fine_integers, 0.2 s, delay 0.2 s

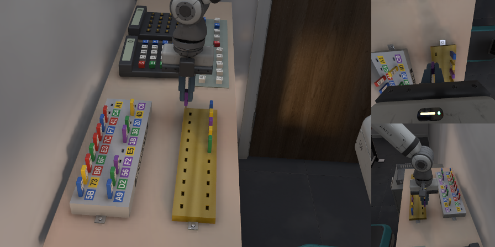R 580 -79 52, 1 0 -100, -100 -5 -1, 7. Camera 498 773 636, 8 -78 -62, -99 -12 3
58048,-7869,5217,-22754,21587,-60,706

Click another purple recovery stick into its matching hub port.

63467,700,6745,-22761,21583,-31,3
